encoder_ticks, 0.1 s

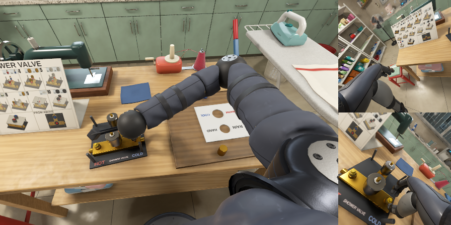R joints 78 31 -100 121 37 -92 107, 468 -81 76, 0 0 -100, 98 -22 0, 26, tips 15 27 125, 24 67 126, 6 67 126, -10 41 65, -21 39 59. L joints -37 62 86 133 85 -104 23, 291 466 314, 0 0 -100, -98 -18 0, 96, tips 15 12 123, 21 -106 124, 4 -106 125, -13 -107 122, -28 -104 102. Torso joints 646. Base. Head -30 50. Camera 117 -38 593, 56 -32 -77, -50 -87 0
2937,2404,907,3427,2470,1004,3264,26,15,27,125,24,67,126,6,67,126,-10,41,65,-21,39,59,1623,2758,3027,3566,3021,859,2312,96,15,12,123,21,-106,124,4,-106,125,-13,-107,122,-28,-104,102,646,0,0,2048,1706,2617

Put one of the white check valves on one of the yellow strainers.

2982,2441,916,3458,2505,1047,3194,26,15,27,125,24,68,126,6,68,126,-10,40,66,-21,39,59,1623,2759,3027,3566,3021,858,2314,96,15,12,123,21,-106,124,4,-106,125,-13,-107,122,-28,-104,102,646,0,0,2048,1706,2617
